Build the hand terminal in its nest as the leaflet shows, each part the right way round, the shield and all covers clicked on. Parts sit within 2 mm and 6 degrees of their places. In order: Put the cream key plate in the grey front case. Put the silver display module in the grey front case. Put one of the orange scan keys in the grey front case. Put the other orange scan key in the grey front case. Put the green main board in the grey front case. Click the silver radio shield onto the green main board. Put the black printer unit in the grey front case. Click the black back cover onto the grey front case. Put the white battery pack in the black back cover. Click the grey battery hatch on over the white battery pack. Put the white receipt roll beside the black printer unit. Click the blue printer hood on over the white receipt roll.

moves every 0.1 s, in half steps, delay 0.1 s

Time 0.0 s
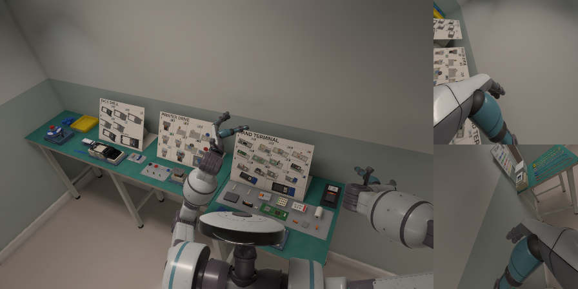C539 R627737459518535592587539468119t521486652i530630654m506630655e631672321 L493698527582491556556496417119t521513652i530370654m506370654e415807472

hold
R500496500e494488500 L500496500e514504498
R499488498e477460500 L499486498e544508494
R499476498e466436503 L499476498e565504488
R499500498e502502499 L499500498
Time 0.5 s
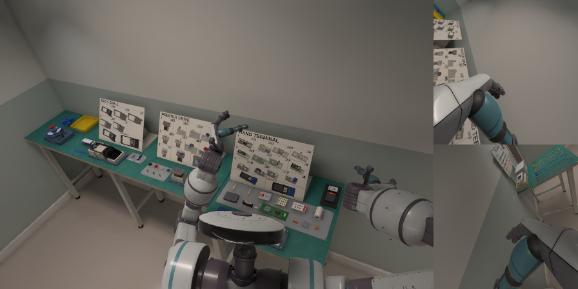C539 R627736460518535592587538468119t521486652i530630654m506630655e629668322 L492697527582490556556496417119t521514652i530370654m506370654e418807471

R503496497 L502498499
hold
hold
hold
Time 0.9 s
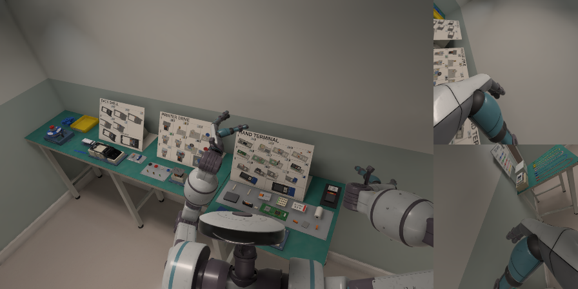C539 R627736459518535592587539468119t521486652i530630654m506630655e629669322 L493697527582491556556496417119t521514652i530370654m506370654e418807471

hold
B499502498
B497507493
B494514486
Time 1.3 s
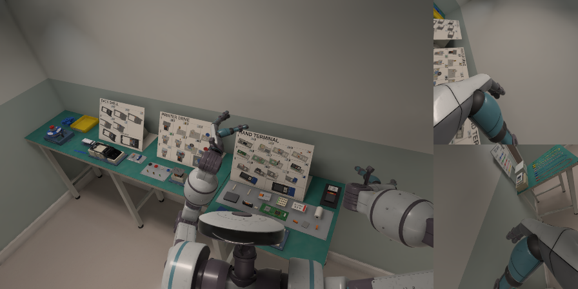C539 R627736459518535592586539468119t521486652i530630654m506630655e629669321 L493697527582491556556496417119t521514652i530370654m506370654e418807471

B491521480
B489526475
B488530472
B487533469
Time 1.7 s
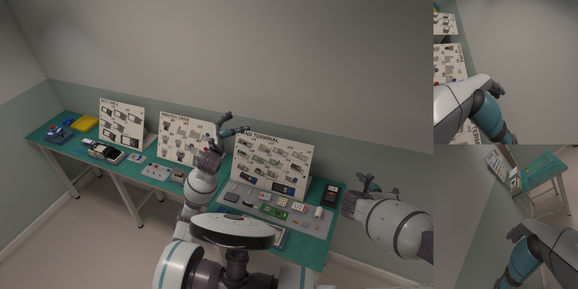C539 R625736447524535590584539462119t521486652i530630654m506630655e619669311 L495697524586491550550496414119t521514652i530370654m506370654e417807473

B486535467
B486535466
B486533467
B487531470
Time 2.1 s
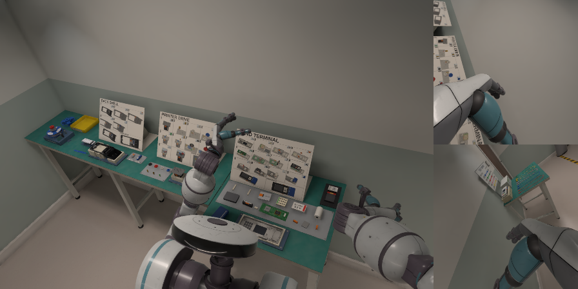C539 R619736430533535588580539454119t521486652i530630654m506630655e600669296 L498697520591490541541496409119t521514652i530370654m506370654e415807477

B489527474
B491522478
B493516484
B496510490
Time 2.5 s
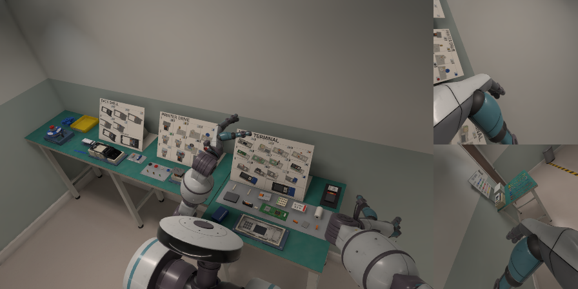C539 R613736417540535585576538448119t521486652i530630654m506630655e581669283 L499697516594490534534496406119t521514652i530370654m506370654e414807480

hold
hold
B500500500
Le483492507
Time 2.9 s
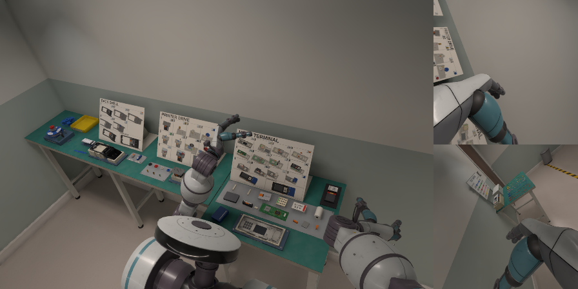C539 R613736416541535584576539447119t521486652i530630654m506630655e580669282 L500697516594491533533496406119t521514652i530370654m506370654e414807481

Le457476518
L497498499e440466524
Le436462521
Le436460521
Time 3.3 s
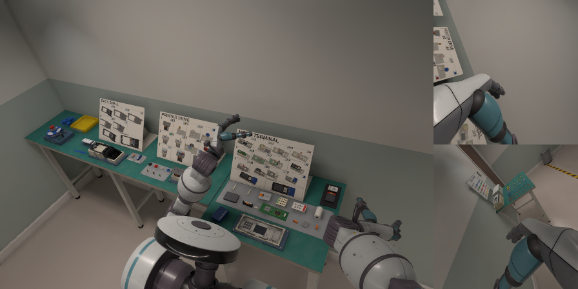C539 R612736416541535584576539447119t521486652i530630654m506630655e580669282 L500697516594490534533496406119t521514652i530370654m506370654e406803484

Le438458520
Le441456518
L499498498e446458515
Le467474508
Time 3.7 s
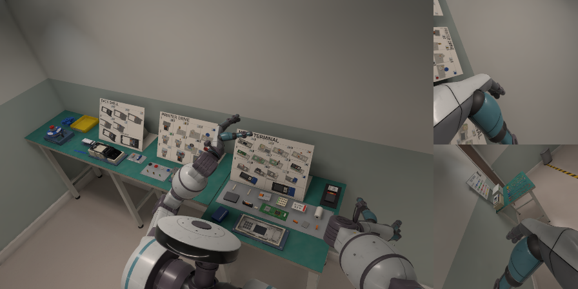C539 R613736416541535584576539447119t521486652i530630654m506630655e580669282 L500697516594490534534496406119t521514652i530370654m506370654e393794488

L500500500
hold
hold
hold
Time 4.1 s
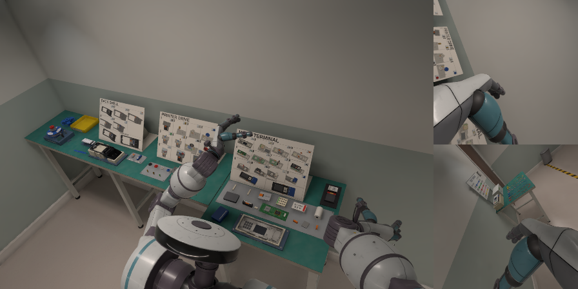C539 R613736416541535584576539447119t521486652i530630654m506630655e580668282 L500697516594490533533496406119t521514652i530370654m506370654e389791489

hold
R500496500e491488501 L499496498e512508497
R499486498e476462507 L499486498e544524488
R499474498e468438512 L499474498e566528478
R499464498e466424513 L497464499e570516473
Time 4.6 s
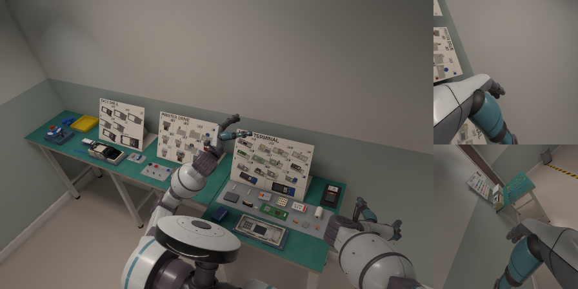C539 R613735416541535584576539447119t521486652i530630654m506630655e578665283 L500696516594491533533496406119t521514652i530370654m506370654e393793488

R499456498500500500500e464418514 L497456499e569504471
R499446498e459416513 L500448500e573492474
R500446500500500500500e460420512 L502446499502500499500e567484477
R500454500e469432511 L502454499e551480480
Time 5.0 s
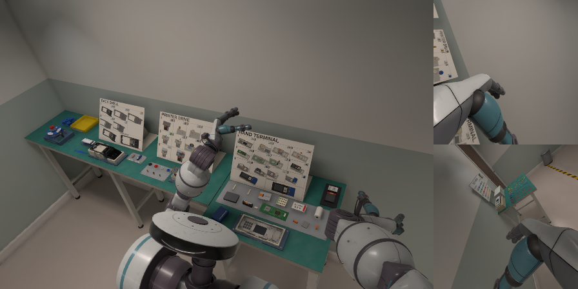C539 R612723416541535584576539447119t521486652i530630654m506630655e567643286 L500684515594491533532497405119t521514652i530370654m506370654e412793481

R500462500e480444509 L500462500e536480481
R500462500e482446508 L500462500e536478481
R500462500e482446508 L501462502e533476481
R500458500e479444508 L500458500e534472483
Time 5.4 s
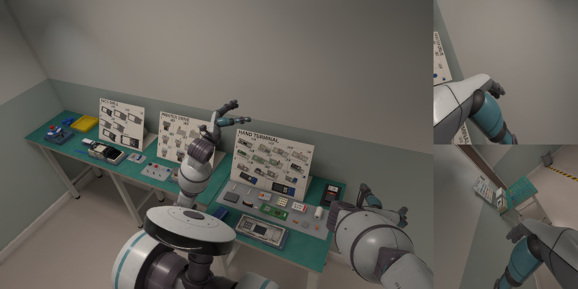C539 R612716416541535584576539447119t521486652i530630654m506630655e564634287 L500676515594490533532497405119t521514652i530370654m506370654e418789478

R500460500e482446508 L498460501e531472482
R500462500e484448509 L500462500e528472481
R500460500e483446510 L500462500e528470481
R500458500e480444509 L500458500e532470479
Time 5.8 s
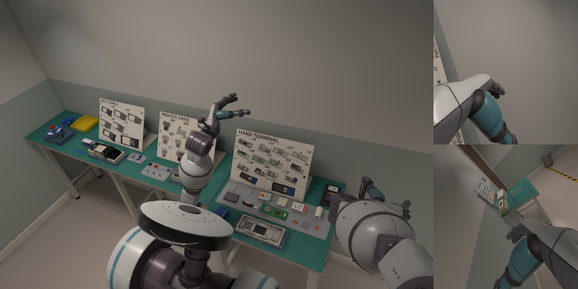C539 R612706416541535584576539447119t521486652i530630654m506630655e559619290 L500666515594490532532497405119t521514652i530370654m506370654e426781474

R499458498e480442509 L500460500500498500500e531468477
R499458498e479440512 L500458500e532466476
R500458500e480440514 L500458500e533468474
R500462500e481440516 L500460500e534468471
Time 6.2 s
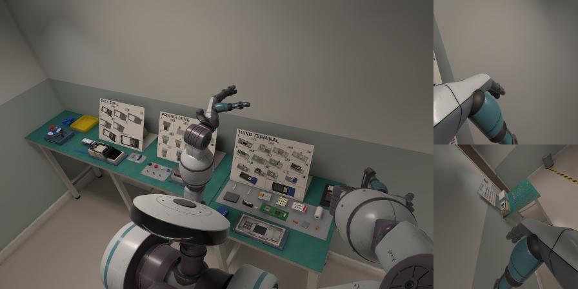C539 R612696415541535584576539447119t521486652i530630654m506630655e555607292 L500657515594490533533497406119t521514652i530370654m506370654e433774469

R500462500e481440516 L500462500e538468466
R501464502e494448513 L501468502e539472461
R501476502e510458513 L504478502e534478455
R501492502e513474511 Le535490456
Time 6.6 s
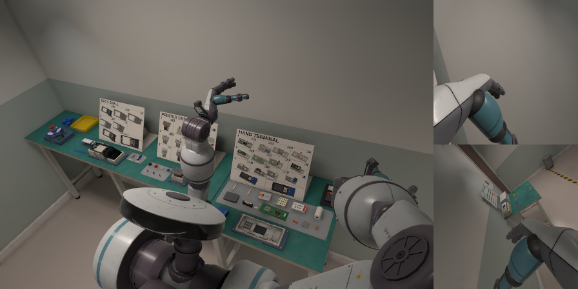C539 R612688416541535584576539447119t521486652i530630654m506630655e554595296 L500649515594490533533497406119t521514652i530370654m506370654e441768460

R503502501498500501500e509490507 L502502503498500501500e533500469
R503504501e501500502 L502506503
Re496500498
hold
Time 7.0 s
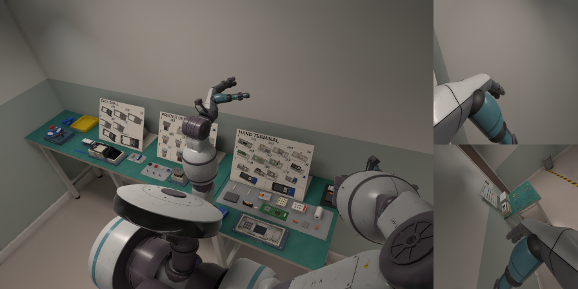C539 R613689416541536584575539447119t521486652i530630654m506630655e555594297 L500650516594491533532497405119t521514652i530370654m506370654e445768456

hold
hold
hold
R503498498504502502500
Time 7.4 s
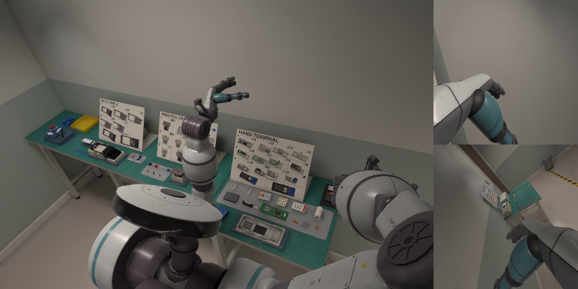C539 R613688416541536584576538447119t521486652i530630654m506630655e555594297 L500649516594491533533497406119t521514652i530370654m506370654e445768456

R506496494506504503500
R510494489509506504500
R514494487511506507500
R515496486513508511500
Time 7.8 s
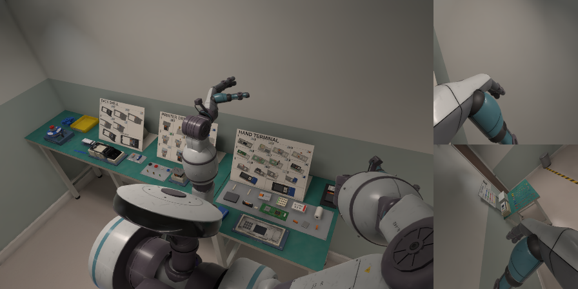C539 R614688415542533584573542447119t521486652i530630654m506630655e556596294 L500649516594491533533497406119t521514652i530370654m506370654e445768456

R519496484516510511500e519522468
R519494482519512512500e523528464
R523496480520514514500e523532461
R524498477524516516500e524536458
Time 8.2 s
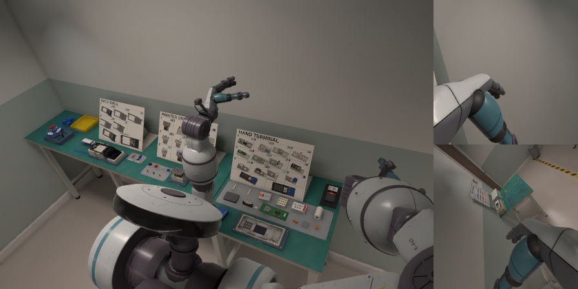C539 R619686411547526585564557448119t521486652i530630654m506630655e561602285 L500649516594491533533497406119t521514652i530370654m506370654e445768456

R524500477525516518500e526540457
R525500476527518519500e527546454 L500498500
R525506476528518521500e529552455
R525510479529518522500e531556454
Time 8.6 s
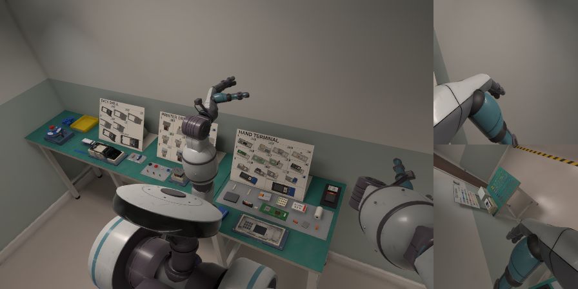C539 R624686406554518582550572452119t521486652i530630654m506630655e565609278 L500649516594491533533497406119t521514652i530370654m506370654e445768456

R523510480531520526500e534560455
R524516481531520528500e536566458
R521520485531520528500e535570461
R517524490532520530500e537576464
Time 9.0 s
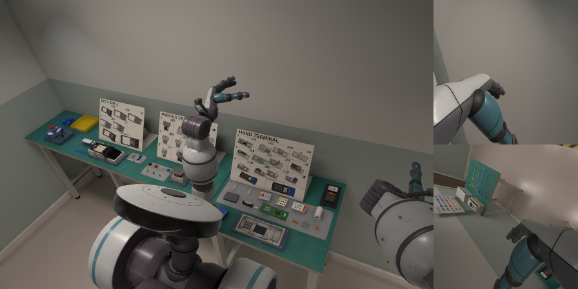C539 R630689401564510576525591467119t521486652i530630654m506630655e575626266 L500649516594491533533497406119t521514652i530370654m506370654e445768457

R513526495534520531500e539580468
R510528501534518534500e539584472
R506534506532518535500e539586479
R502534511531518537500e539588487
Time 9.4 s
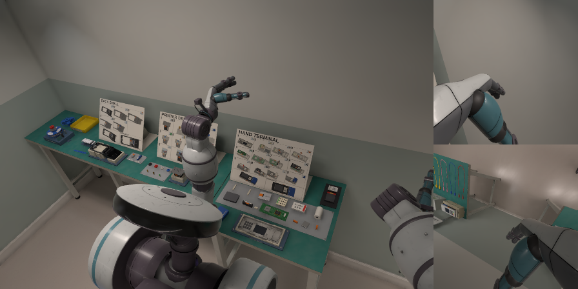C539 R632694400572509569501599486119t521486652i530630654m506630655e581640261 L500649516594491533533497406119t521514652i530370654m506370654e445767456

R497534518531516537500e538590494
R492536526529514538500e538592501
R488542530528514539500e538592510
R486544536526514540500e537590515
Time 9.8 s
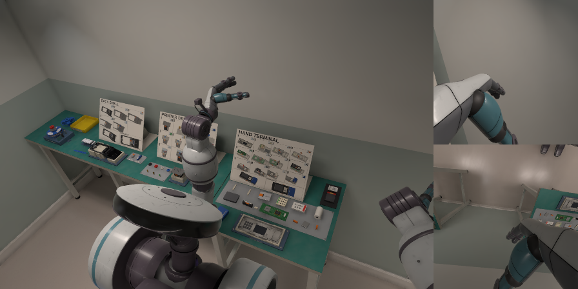C539 R632702404577515562472595511119t521486652i530630654m506630655e589660259 L500649516594491533533497406119t521514652i530370654m506370654e445768457

R480546542523514542500e537590524
R475552545521514543500e534586531
R471552549518512543500e532582539
R467556554514510543500
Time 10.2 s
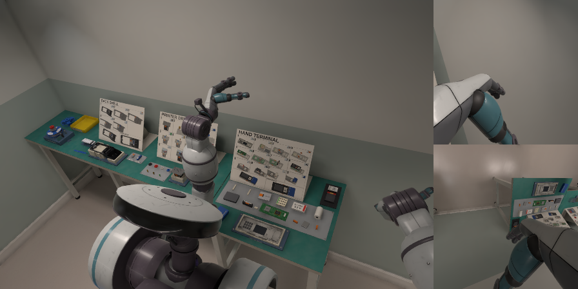C539 R628713412576530557446578531119t521486652i530630654m506630655e597679265 L500649516594491533533497406119t521514652i530370654m506370654e445768457

R462558555509510543500
R457560558506510543500
R451556559505510541500e524566560
R446552562504508539500e521554560
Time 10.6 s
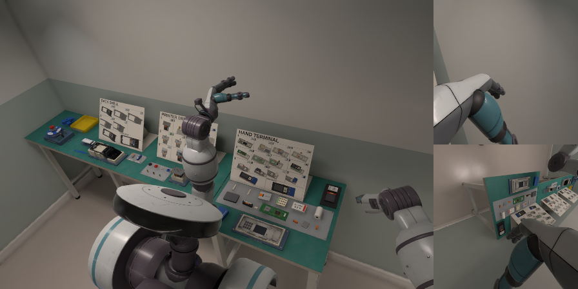C539 R617728425567552554426551543119t521486652i530630654m506630655e605700279 L500649516594491533533497406119t521514652i530370654m506370654e445767456

R443544561502506536500e519544563
R439542559500504535500e516546563
R438534557499504533500e513540562
R439532554497502530500e511536563
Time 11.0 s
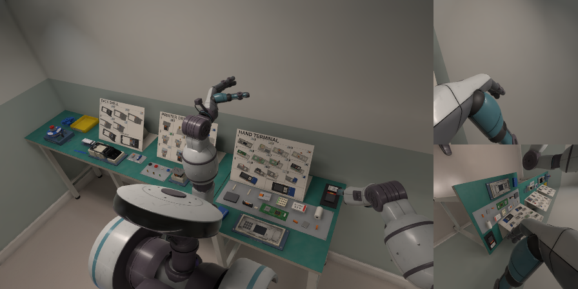C539 R605737437555566551418532547119t521486652i530630654m506630655e608707290 L500649516594491533533497406119t521514652i530370654m506370654e445767457

R437524551496502528500e510528564
R439520547496502525500e507526559
R442516543497502523500e505524555
R444514540496500521500e504518554
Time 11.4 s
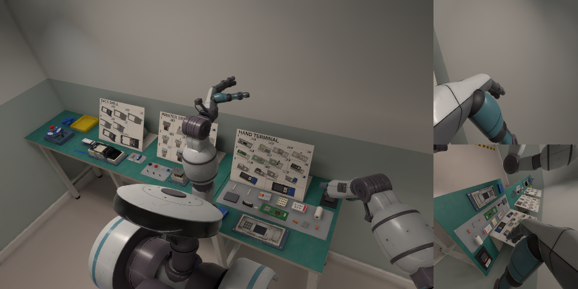C539 R591743448540578548414515548119t521486652i530630654m506630655e610714304 L500649516594491533533497406119t521514652i530370654m506370654e445767457

R450512537494500517500e503514549
R454508532495500515500e502510543
R458508527496500514500e501510537
R465506523497500511500e500508532
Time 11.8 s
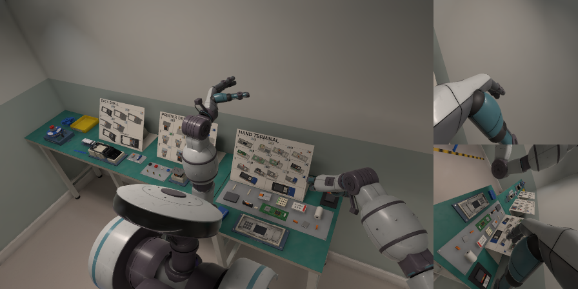C539 R579746456530585544412506548119t521486652i530630654m506630655e611717315 L500649516594491533533497406119t521514652i530370654m506370654e445767457

R472506516496500509500e499506526
R478502513497500506500e499506519
R484502509499500505500e499502514
R490502506
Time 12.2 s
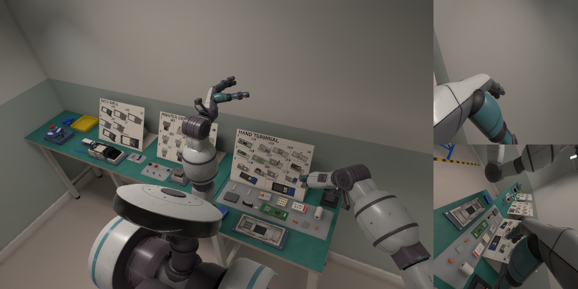C539 R572748460523588541412501548119t521486652i530630654m506630655e611719321 L500649516594491533533497406119t521514652i530370654m506370654e445768456

hold
hold
hold
hold
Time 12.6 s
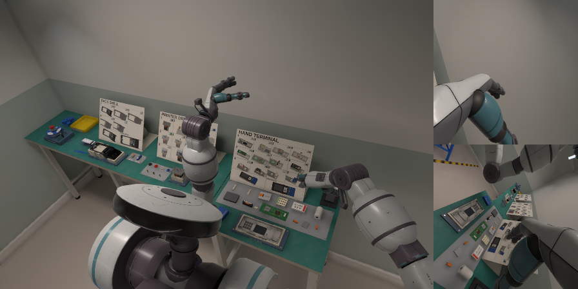C539 R571748460523588541412500548119t521486652i530630654m506630655e611719322 L500649516594491533533497406119t521514652i530370654m506370654e445767456

Ri499500500m500495500
Ri497500500m500471496
Ri494500499m501438475
Ri493500499m502437452
Rm502460449
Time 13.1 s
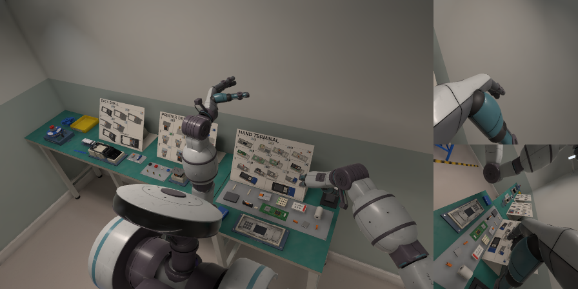C539 R571748460523588541412500548098t521486652i525629653m506581640e611719322 L500649516594491533533497406119t521514652i530370654m506370654e445767456

Rm502485468
Rm501496489
Rm500498493
Rm500499495
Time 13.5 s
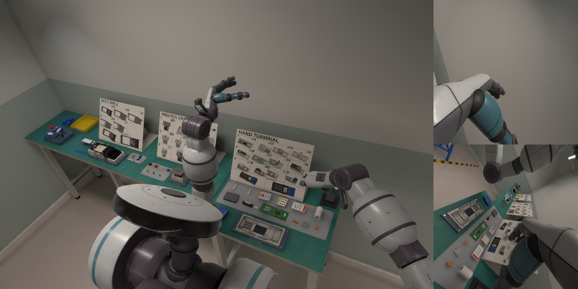C539 R571748460523588541412500548086t521486652i522629653m508555598e611719322 L500649516594491533533497406119t521514652i530370654m506370654e445767456

hold
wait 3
Li498500500m500512500
Li495500500m500542491
Li493500499m501567464
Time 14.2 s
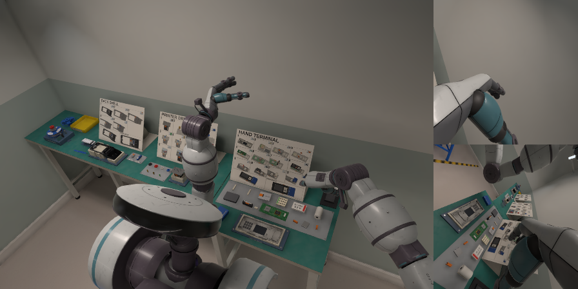C539 R571748460523588541412500548085t521486652i522629653m508554593e611719322 L500649516594491533533497406119t521514652i529370654m506378654e445767456

Li494500499m502558446
Lm501531455
Lm500507476
Lm501502490
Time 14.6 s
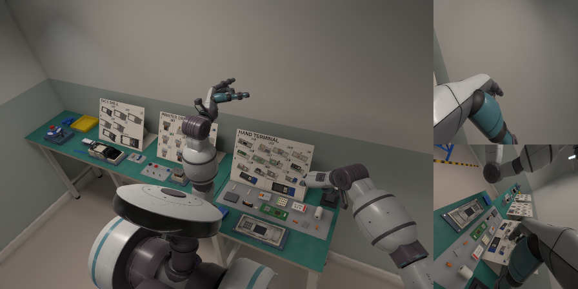C539 R571748460523588541412500548085t521486652i522629653m508554593e611719322 L500649516594491533533497406086t521514652i522371653m508445601e445767456

Lm501501494
hold
hold
hold
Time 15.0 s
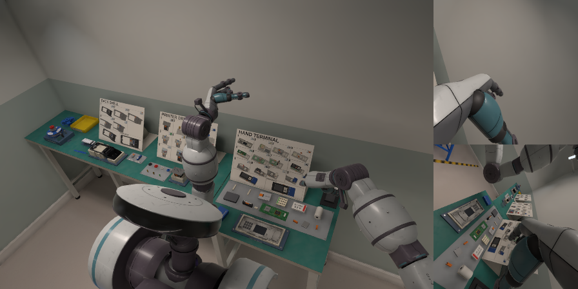C539 R571748460523588541412500548085t521486652i522629653m508554593e611719322 L500649516594491533533497406085t521514652i522371653m509446593e445767456

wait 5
R492502507t500502501i500491502 L489502497t500498501i500509502e484502509
R484504516t500505501i500487502 L476506495499502503500t500495501i500513502e458504520
R472512531t500508501i500486501 L459518494499506505500t500492501i500514501e412504535
R462520541t500511501i500489500 L444530491497510511500t500489501i500511500e371506541
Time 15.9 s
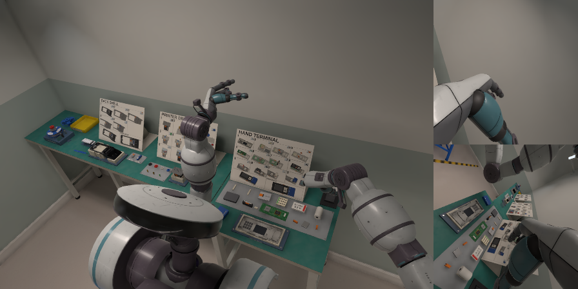C539 R570748462522588541412500548080t522488652i522621654m508554593e611720324 L498650515594492533532497405080t522512652i522379654m509446593e441768458

R452538549t500512501i500490500 L430554492498516520500t500488501i500510500e361516528
R449546555i500490500 L424568489499524526500i500510498e371522509
R449556555t500505498i500489500 L426580488499528531500t500495499i500511492
R452556553500498500500t500506499i500494500 L428582489499528533500t499494499i501510487
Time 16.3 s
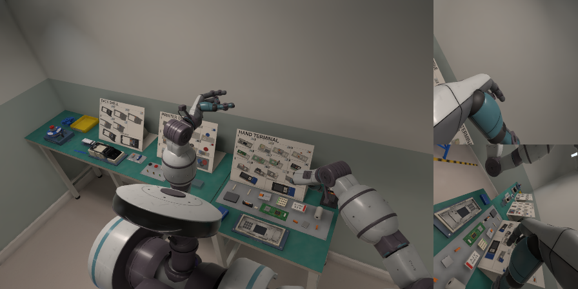C539 R560756472522588541412500548059t522502654i522607654m508554593e608726336 L484661513597504522522499403058t522498654i522394654m509446593e414771463

R453560551t500508500i500495500 L429588490500528532500t500491500i503509484
R455562550t500510500i500496500 L431590489503528533500t500492498i502509489
R456566547t500511500 L434592490504528535500t501490491i502509494
R459568545t500503500i500496500m500500499e475532545 L437592491504528535500t502489484i501510499
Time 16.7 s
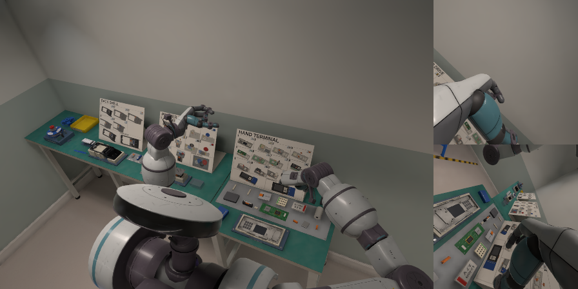C539 R548770485522589541412500547044t522512653i522598654m508554593e602736351 L468683509595530501500503400040t522488653i525409636m509446593e383778457

R462572541t500512499i501485498m500500497 L439594492508528533500t502489482i501505500
R466572536t500501500i499500500m500500499 L441596490510528533500t501491488i500504500e417512458
R476568526t500503500i500501500m500500501 L444596491510528533500t500491495e425510458
R487554517t500498500i499508501 L446596490512528532500t500491499e428508456
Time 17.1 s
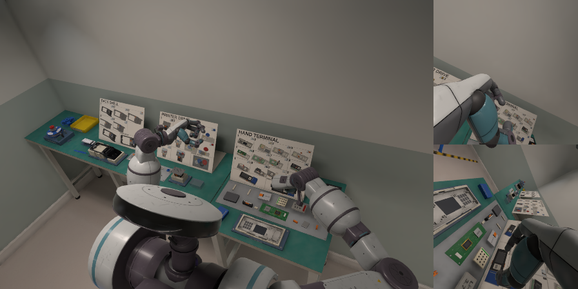C539 R540786493522589541412500547033t522520653i522592654m508554592e596744359 L454705506584553485479506402023t524474634i525417635m509446593e365781448

R492538507 L447596489514526531500e432508452
R496528500 L449598488515526530500t501500498i501505498m500500499e437508451
R500512500 L449598488517526529500t500502500i500501500m500500501e442508448
L450600490518524527500t500499500i500499500m500500501e447510445
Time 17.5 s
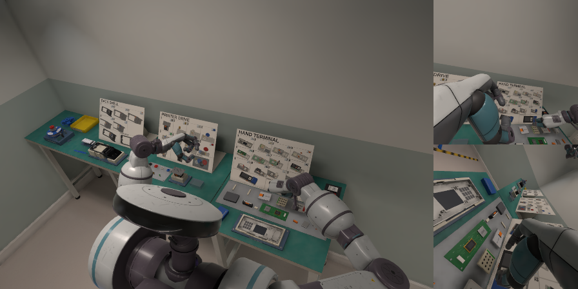C539 R539794495522589541412500547036t522519653i521597655m508554593e595746359 L442727503566572477458510410015t524468633i526420634m509446592e351783436

L453598491520522526500e452510442
L456600489519522524500t501496499i501504499m500500498e456510440
L459594489518520522500t500499500i500499500m500500499e461510442
L464588491516518519500i500499500e469512444
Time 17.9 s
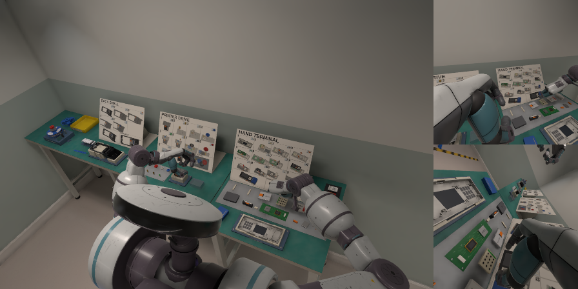C539 R539794495522588541412500547037t522519653i521597655m508554593e595746359 L431749501548585479441513420012t524466633i526420635m509446592e342786423

L473574493514514515500m500500501e479510452
L481560495511510510500
L489542497506506506500
L495528499502502503500
